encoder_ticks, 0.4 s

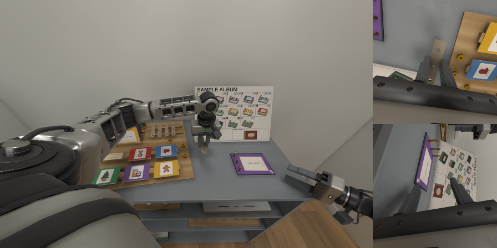R joints 74 27 -123 45 25 64 130, 563 -98 63, 14 97 -22, -19 25 95, 62. L joints 63 46 -66 98 72 -97 88, 460 233 96, 0 1 -100, -66 75 1, 22. Torso joints 466. Base. Camera 108 53 503, 63 49 -60, 62 -79 0
2890,2355,643,2563,2328,2773,3527,62,2768,2577,1299,3158,2871,948,3046,22,466,0,0,2048

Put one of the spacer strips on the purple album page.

2890,2355,643,2563,2329,2773,3527,62,2782,2391,1266,3050,2817,946,3090,18,466,0,0,2048
